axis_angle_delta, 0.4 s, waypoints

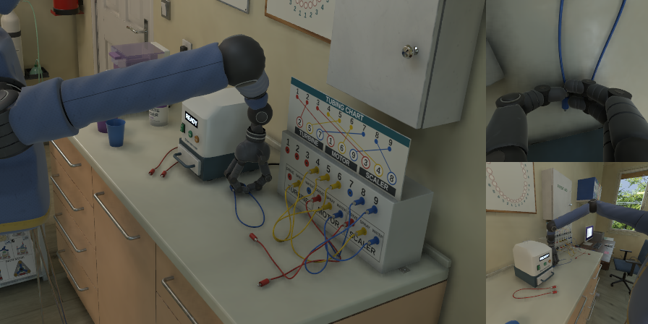R 776 -12 907, -11 1 -99, -99 5 11, 0, tips 0 -13 158, 15 5 159, -15 13 160. Base. Camera 79 -1747 1909, 33 84 -44, 94 -34 5

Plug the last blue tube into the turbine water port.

position: -0.1 -0.1 4.7; rotation: -0.15 -0.37 -0.91 0.8; thumb: 0.0 0.7 -0.3; index: 0.0 -0.5 -0.3; middle: 0.0 -0.7 -0.3
base: 0.0 0.0 0.0
